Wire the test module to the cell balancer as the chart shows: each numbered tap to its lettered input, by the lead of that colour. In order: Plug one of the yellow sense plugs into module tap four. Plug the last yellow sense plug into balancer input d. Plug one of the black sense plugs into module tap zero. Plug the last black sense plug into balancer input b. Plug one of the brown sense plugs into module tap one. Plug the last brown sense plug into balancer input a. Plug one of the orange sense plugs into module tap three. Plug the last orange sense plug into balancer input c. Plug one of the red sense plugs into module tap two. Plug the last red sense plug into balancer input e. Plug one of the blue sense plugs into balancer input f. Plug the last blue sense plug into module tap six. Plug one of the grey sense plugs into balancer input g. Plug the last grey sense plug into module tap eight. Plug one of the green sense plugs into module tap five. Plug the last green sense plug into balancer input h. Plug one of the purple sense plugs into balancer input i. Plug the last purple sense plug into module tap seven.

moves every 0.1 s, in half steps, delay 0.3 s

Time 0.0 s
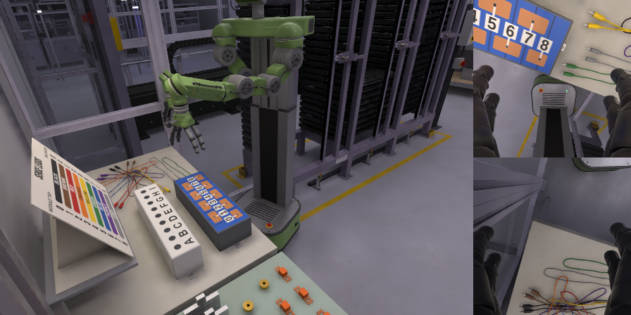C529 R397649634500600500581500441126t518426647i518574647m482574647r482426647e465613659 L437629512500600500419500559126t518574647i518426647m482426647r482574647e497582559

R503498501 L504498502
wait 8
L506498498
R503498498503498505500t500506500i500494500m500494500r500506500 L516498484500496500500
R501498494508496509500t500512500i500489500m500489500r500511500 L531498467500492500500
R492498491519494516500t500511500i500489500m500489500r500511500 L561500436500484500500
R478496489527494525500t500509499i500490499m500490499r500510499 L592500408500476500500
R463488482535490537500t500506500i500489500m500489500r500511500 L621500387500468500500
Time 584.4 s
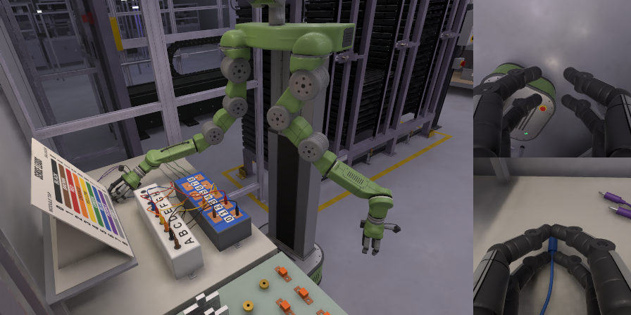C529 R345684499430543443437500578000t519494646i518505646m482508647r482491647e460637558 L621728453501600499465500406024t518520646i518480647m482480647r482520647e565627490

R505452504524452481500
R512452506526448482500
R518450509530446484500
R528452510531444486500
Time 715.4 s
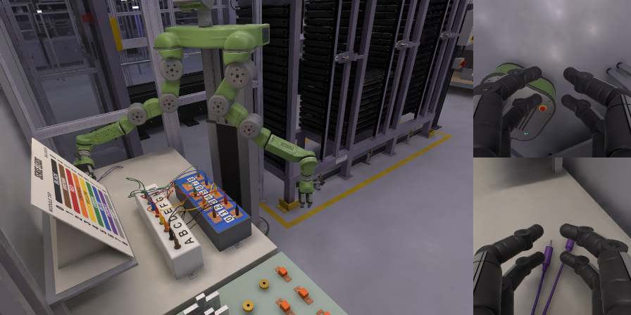C529 R306676515520548415403499477018t519483647i518517647m482517647r482483647e363617587 L571728529501600500496500400024t518520646i518480647m482480647r482520647e507626547

R516500509492524498500
R511498505493518500500
hold
hold
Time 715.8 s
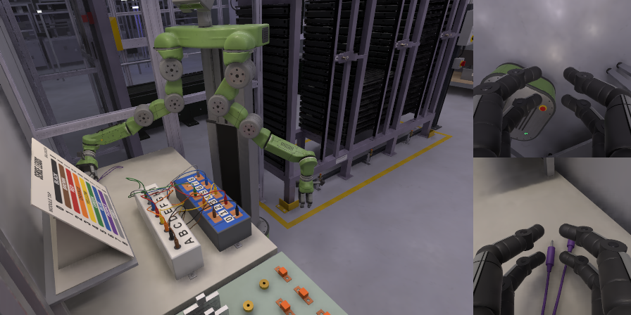C529 R308676516510545411401500489016t519484647i518516647m482516647r482484647e372621589 L571728529501600500496500400024t518520646i518480647m482480647r482520647e507626547

hold
hold
R501510502e492490498 Le506490498
R502522503e489496498 Le506488498
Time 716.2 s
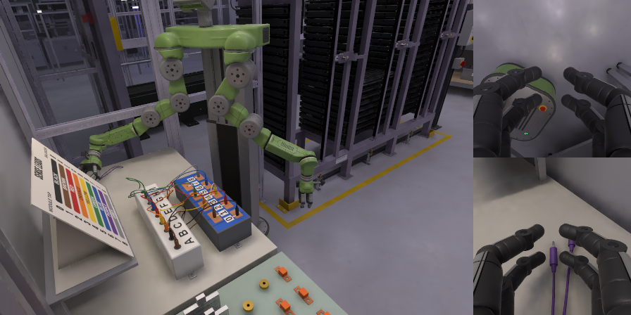C529 R309676516503543410400500497016t519484647i518516647m482516647r482484647e378623591 L571728529501600500496500400024t518520646i518480647m482480647r482520647e507626547

R501530502
R501536502499502498500
R501528502
R501518502
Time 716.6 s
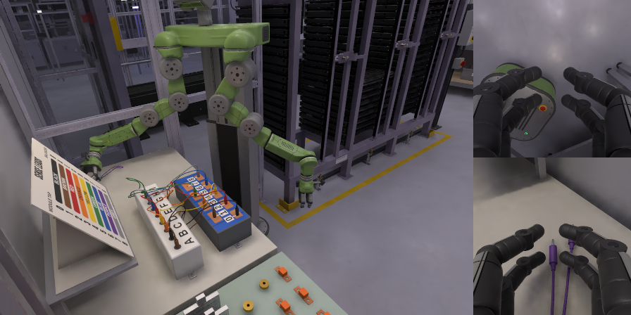C529 R309678516503542409400500497016t519484647i518516647m482516647r482484647e376622590 L571728529501600500496500400024t518520646i518480647m482480647r482520647e508624547

R501508502
hold
hold
Rt500503500i500497500m500498500r500503500
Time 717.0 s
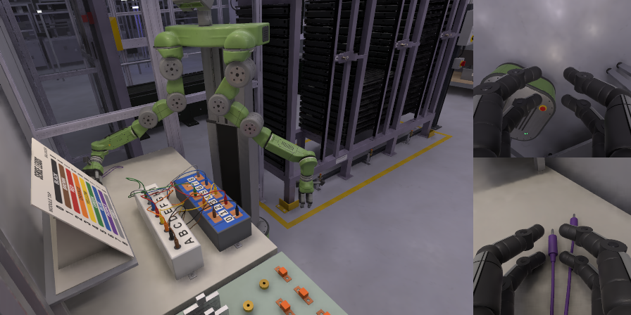C529 R309684516502542409400501498016t519484647i518516647m482515646r482484647e375624590 L571728529501600500496500400024t518520646i518480647m482480647r482520647e508624547

Rt500506500i500494500m500495500r500505500
hold
Rt500506500i500494500m500495500r500506500
Rt500506500i500494500m500494500r500505500
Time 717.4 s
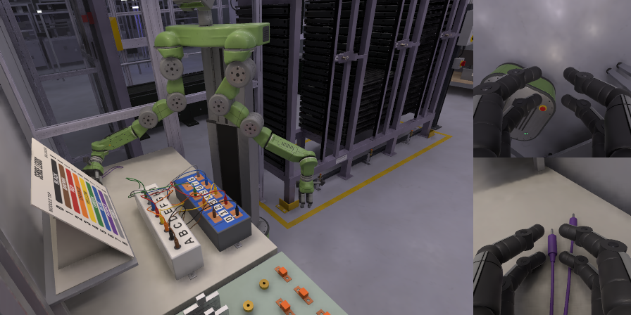C529 R309684516502542409400500498013t519486647i518515647m482515647r482485647e375624590 L571728529501600500496500400024t518520646i518480647m482480647r482520647e508624547

Rt500506500i500494500m500493500r500505500
Rt500506500i500494500m500493499r500506500
Rt500506499i500493499m500497498r500501499
Rt500505498i500493497m500492497r500506498
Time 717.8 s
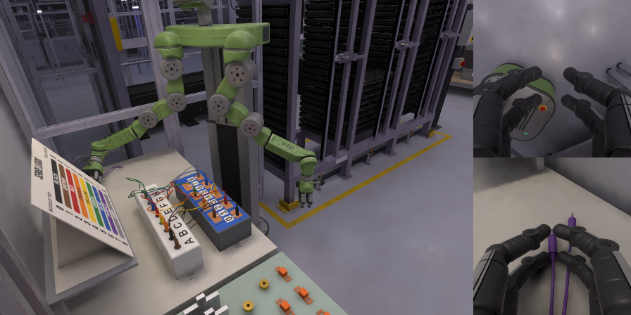C529 R309684516502542409400500498000t519493647i518508647m482513647r482490647e375624590 L571728530501600500496500400024t518520646i518480647m482480647r482520647e508624547

Rt500509496i500487494m500486495r500511495
Rt500512494i500482491m500481493r500516493
Rt500512494m500481492r500516493
Rt500513493i500481490m500480491r500517492
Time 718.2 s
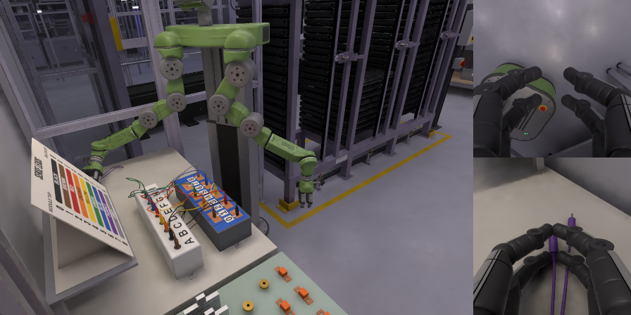C529 R309684516502542409400500498000t519495648i518507648m482512648r482492647e375624590 L571728529501600500496500400024t518520646i518480647m482480647r482520647e508624547

L500500500
hold
Rt500512494
hold
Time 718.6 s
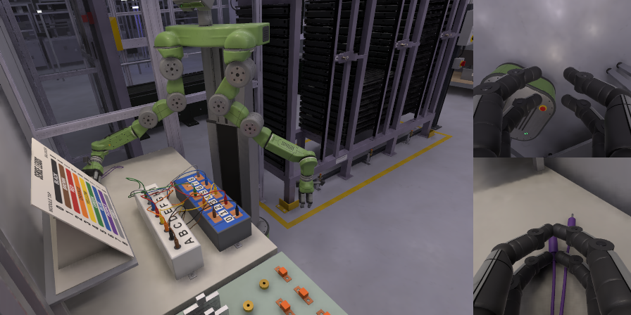C529 R309684516502542409400500498000t519496647i518507648m482511648r482493647e375624590 L571728530501600500496500400024t518520646i518480647m482480647r482520647e508624547

hold
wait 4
R503492501502496499500
R500478500504494499500
R498456497510486500500
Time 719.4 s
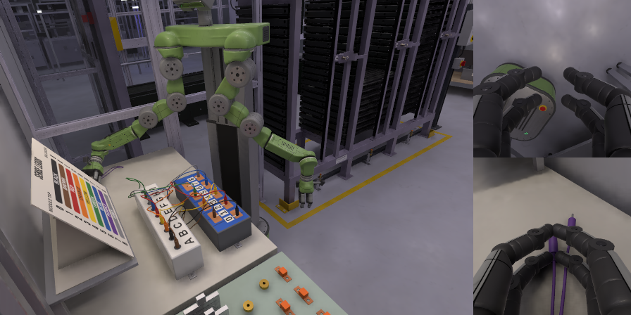C529 R309684516502542409400500498000t519496647i518507648m482511648r482493647e375624590 L571728529501600500496500400024t518520646i518480647m482480647r482520647e508624547

R503442493516476501500
R509432484521468502500
R515428475525462505500
R523428470527458508500
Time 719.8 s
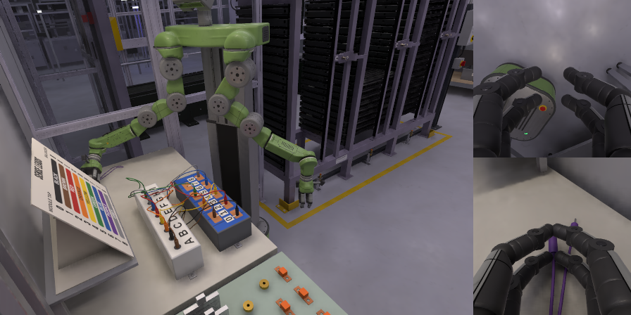C529 R309680516506545411400500493000t519496647i518507648m482510648r482493647e374622590 L571728529501600500496500400024t518520646i518480647m482480647r482520647e508624547

R531430467526458509500
R538436467525458512500
R542440466526456513500
R548442467525456515500
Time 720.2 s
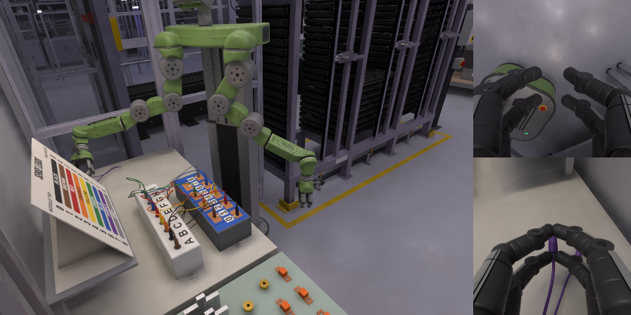C529 R312666512525559424405500468000t519496647i518507648m482510648r482493647e367611584 L571728529501600500496500400024t518520646i518480647m482480647r482520647e508624547

R552446466524456517500
R556454469522456519500
R559456469521454520500
R563464471520456522500
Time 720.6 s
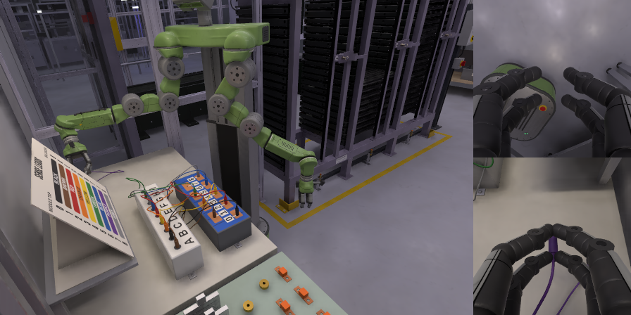C529 R321654505539574445419500442000t519496647i518507648m482510648r482493647e364600575 L571728529501600500496500400024t518520646i518480647m482480647r482520647e508624547

R564468470517456525500
R567476473515456526500
R567480473513454525500
R571488476511454526500
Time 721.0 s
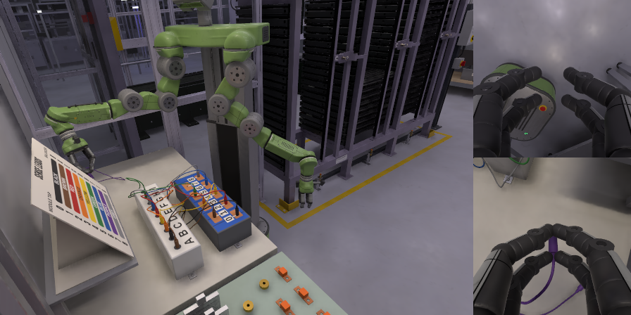C529 R334646498539588474444500417000t519496647i518507648m482510648r482493647e370591563 L571728529501600500496500400024t518520646i518480647m482480647r482520647e508624547

R569496477509456528500
R570500478508456529500
R571502480503456529500
R572502482500456529500
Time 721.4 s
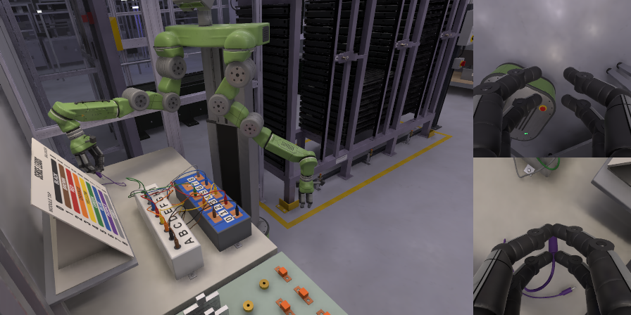C529 R346643494528595491470500405000t519496647i518507648m482510648r482493647e378590558 L571728529501600500496500400024t518520646i518480647m482480647r482520647e508624547

R572504484499456530500
R570504486498456528500
R573504486495454528500
R571504487492454530500
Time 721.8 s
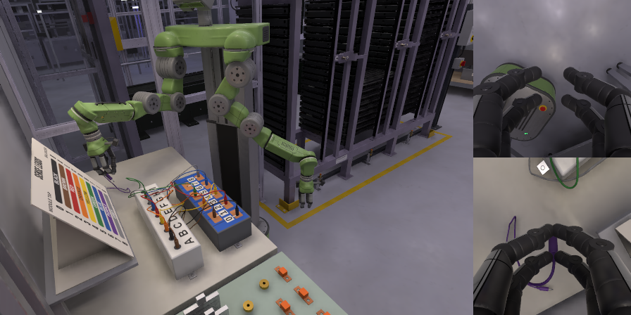C529 R362643489506600500505500400000t519496647i518507648m482510648r482493647e393596557 L571728529501600500496500400024t518520646i518480647m482480647r482520647e508624547

R572506489489454530500
R574506491487454526500
R571506494484454526500
R564504502484458523500
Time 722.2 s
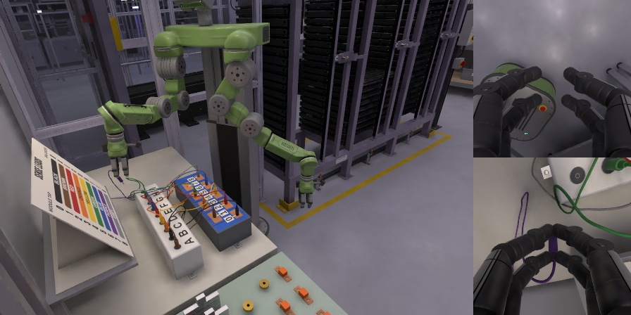C529 R374644486487599495534500406000t519496647i518507648m482510648r482493647e402603560 L571728529501600500496500400024t518520646i518480647m482480647r482520647e508624547

R556504507486466519500
R541502510489476512500
R525502512493488505500
R511500509
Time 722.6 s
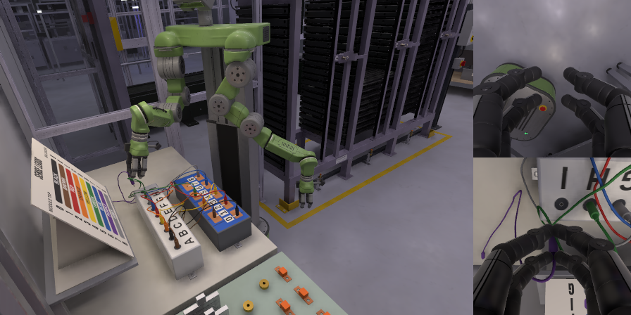C529 R390645484472593476564500424000t519496647i518507648m482510648r482493647e412615572 L571728529501600500496500400024t518520646i518480647m482480647r482520647e508624547

hold
hold
hold
hold
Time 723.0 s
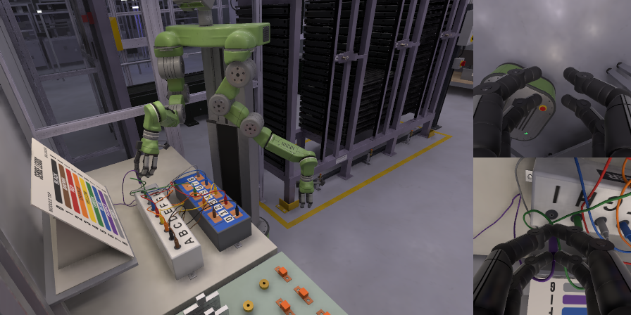C529 R395645485470591470570500429000t519496647i518507648m482510648r482493647e413617576 L571728529501600500496500400024t518520646i518480647m482480647r482520647e508624547

hold
R498500504
hold
hold
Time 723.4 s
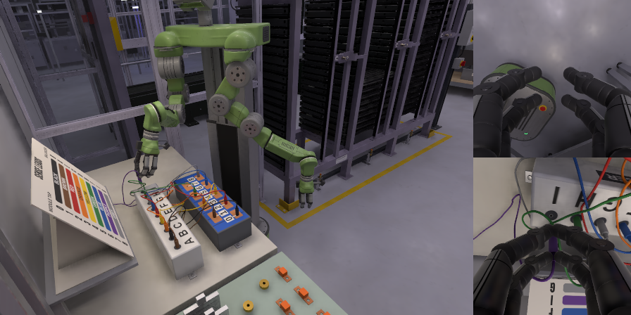C529 R395646485470591471570500429000t519496647i518507648m482510648r482493647e413616575 L571728529501600500496500400024t518520646i518480647m482480647r482520647e508624547

hold
hold
hold
hold
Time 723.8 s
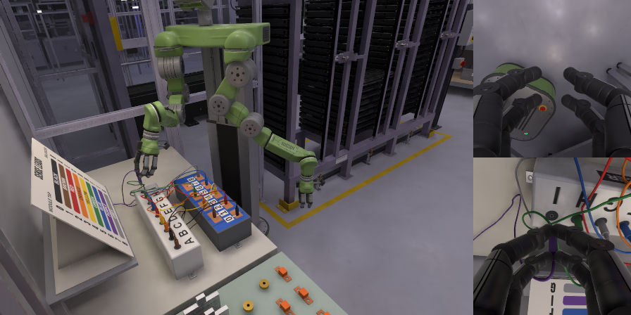C529 R395646485470591471570500429000t519496647i518507648m482510648r482493647e413617576 L571728529501600500496500400024t518520646i518480647m482480647r482520647e508624547

hold
hold
hold
hold
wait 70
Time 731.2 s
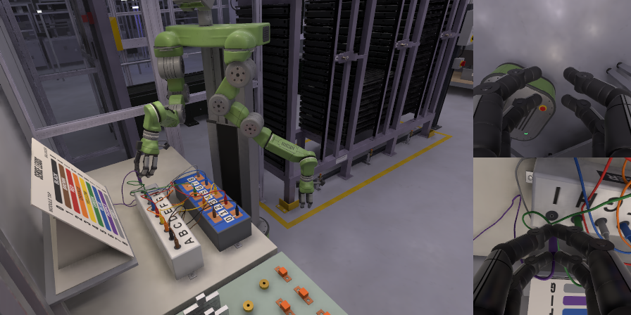C529 R395646485470591471570500429000t519496647i518507648m482510648r482493647e413617576 L571728529501600500496500400024t518520646i518480647m482480647r482520647e508624547

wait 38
R495502511498498501500
R491506518
R491514518
R494522512
R499524506
R503522501
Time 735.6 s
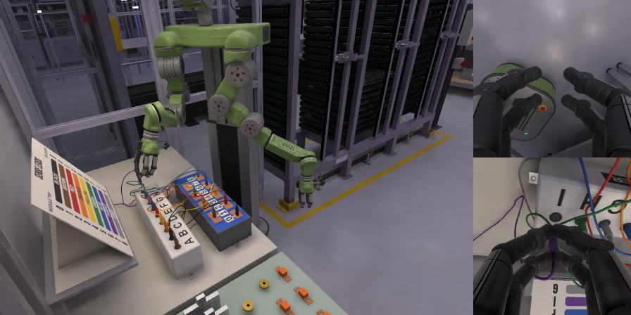C529 R394647487470591470571500429000t519496647i518507648m482510648r482493647e413617578 L571728529501600500496500400024t518520646i518480647m482480647r482520647e508624547

R507516493
R507508485
R506500481
R504498481
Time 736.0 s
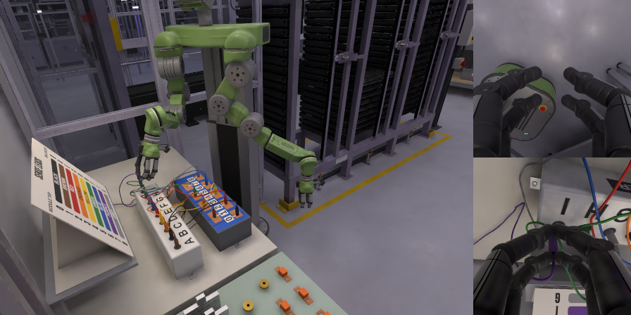C529 R394652488470591470571500429000t519496647i518507648m482510648r482493647e413619580 L571728529501600500496500400024t518520646i518480647m482480647r482520647e508624547

R502500492
R499500506
R499498513
R499498516
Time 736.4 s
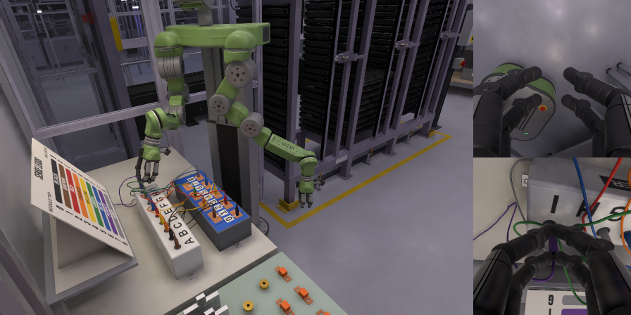C529 R395652484470591470571500429000t519496647i518507648m482510648r482493647e413619576 L571728529501600500496500400024t518520646i518480647m482480647r482520647e508624547

R499500513
R498502508
R498506504
R499510503
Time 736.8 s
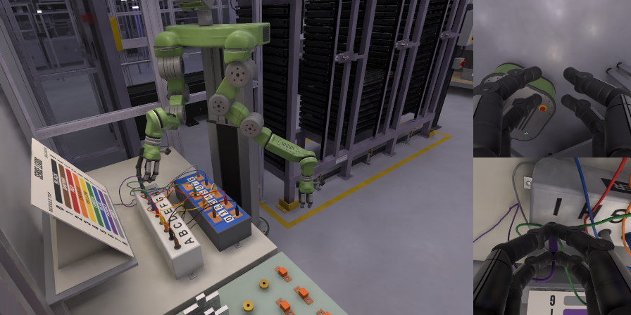C529 R395652486470591470571500429000t519496647i518507648m482510648r482493647e413619578 L571728529501600500496500400024t518520646i518480647m482480647r482520647e508624547

R499514503
R499512503
R499510503
hold
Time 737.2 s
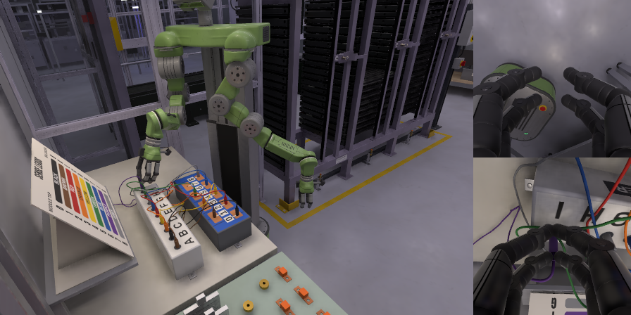C529 R395654486470591470571500429000t519496647i518507648m482510648r482493647e413620579 L571728529501600500496500400024t518520646i518480647m482480647r482520647e508624547

hold
hold
hold
R498512501
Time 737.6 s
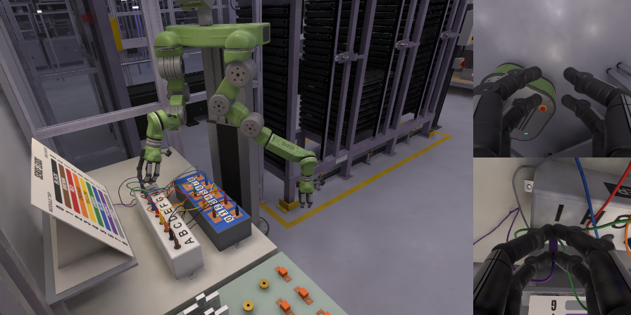C529 R395655486470590469571500429000t519496647i518507648m482510647r482493647e413621579 L571728529501600500496500400024t518520646i518480647m482480647r482520647e508624547

R498518501t500516491i500475486m500475487r500523488
R498522501t500517490i500474485m500474486r500524486
R498526504t500518490i500473485r500525486
R498530504
R498536504r500525487
hold
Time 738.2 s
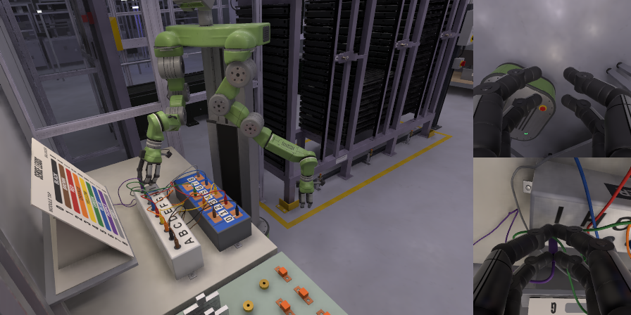C529 R395656486470590469571499429000t519497647i518506648m482509647r482493647e413621580 L571728529501600500496500400024t518520646i518480647m482480647r482520647e508624547

R497532502r500525487
hold
hold
R497536502t500514493i500478488m500479490r500520490
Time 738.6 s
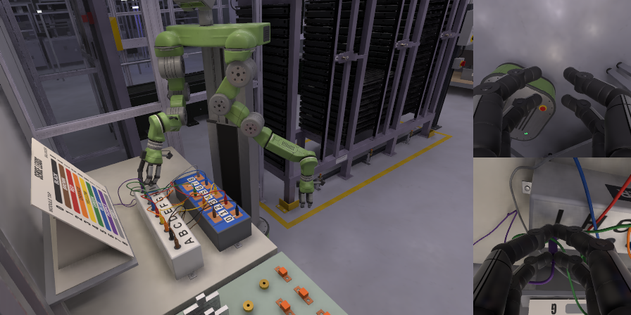C529 R395657486469589467571499429000t519497647i518506648m482509647r482493647e413622580 L572728530501600499496499400024t518520646i518480647m482480647r482520647e508624547

R497540502t500509496i500485493m500486495r500514495
R497540502t500507497i500488495m500489496r500511496
R496540501508498497500
hold
Ri500487494
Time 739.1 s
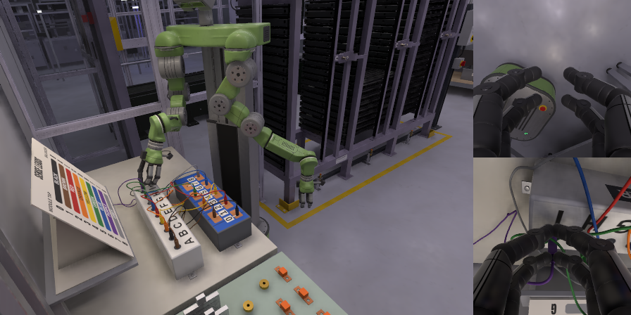C529 R396658486468589467571499429000t519496647i518507648m482508646r482492646e414622581 L572728530501600499496499400024t518520646i518480647m482480647r482520647e508624547

hold
R494536502i500488494m500490497r500511497
R497526502t500502497i500493496m500495498r500506498
R497516502t500494499i500503498m500502500r500498500
R497508502t500489500i500509499m500507501r500493501
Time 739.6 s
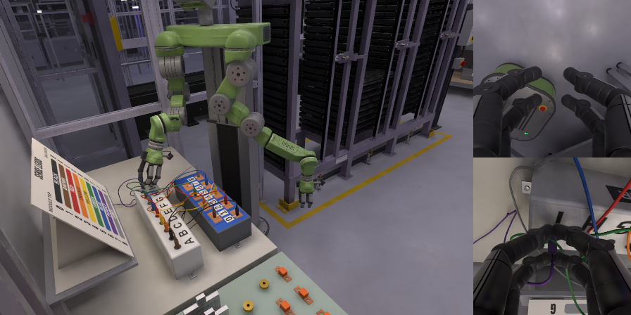C529 R396658486468589467571499430000t519496647i518507648m482508646r482491646e414622581 L572728530501600499496499400024t518520646i518480647m482480647r482520647e508624547

R497498502t500496500i500503500m500501501r500499501
R498484501t500494500i500507500m500506501r500494501
R497462499t500496500i500505500m500506501
R488440496m500505500
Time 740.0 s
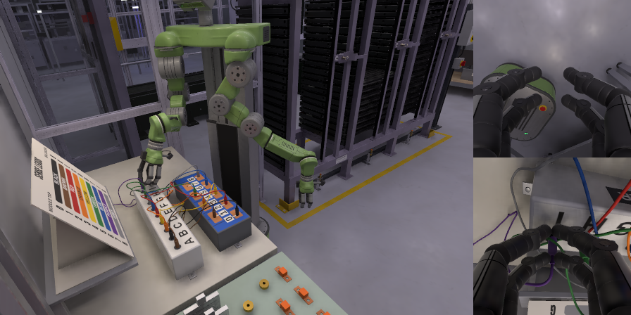C529 R396658487469590469571500430003t519490647i518509646m482511646r482489646e414622580 L571728529501600500496500400024t518520646i518480647m482480647r482520647e508624547

R473420489m500502500
R455408477501504497500
R440408469501508494500
R432418469504522488500e471448426
